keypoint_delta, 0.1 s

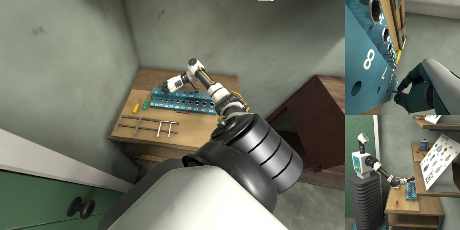R -57 569 593, -72 54 44, -55 -5 -84, 0, tips 15 37 125, 17 56 126, 6 44 67, -10 41 60, -21 41 54. Base. Head -43 55. Camera 658, 0 82 57, 100 0 0

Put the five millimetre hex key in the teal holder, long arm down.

R500500500504500507496500494t500494500i499506500m500500502r500500502l500500501 B500500500 E500499
